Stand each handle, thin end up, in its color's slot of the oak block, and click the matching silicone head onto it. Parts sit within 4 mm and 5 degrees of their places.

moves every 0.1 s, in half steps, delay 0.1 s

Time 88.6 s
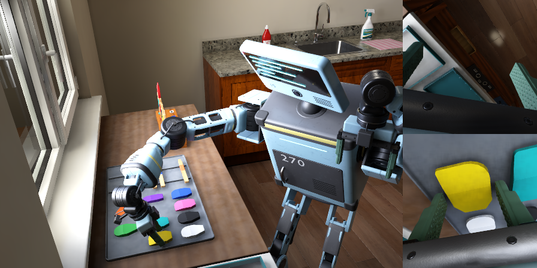C529 R453728477539592509477501597062e466659539 L597639437500600500579500439110e662621422

hold
R500500500
hold
R500500500500500500460
R500500500500500500460
R500500500500500500460
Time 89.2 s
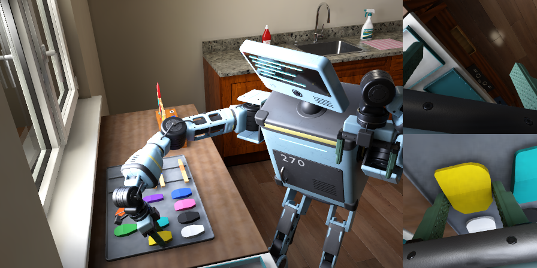C529 R454728477539592509477501597051e466659539 L597639437500600500579500439110e662621422

R500500500500500500490
R500496500500500500490
R500472500500500500490
R497448505496500499490
R484448538482506500500
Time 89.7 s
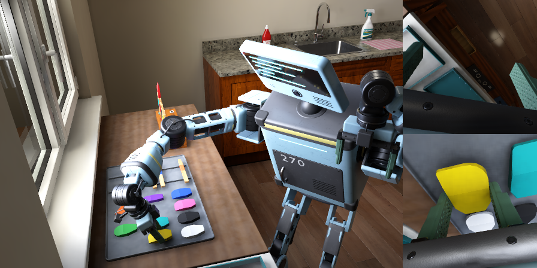C529 R454724477538592508477501597047e466658539 L597639437501600500579500439110e662621422

R472460574465512499500
R460468594453516500500
R455472597448518503500
R452472594445518507500
R448470591442516512500
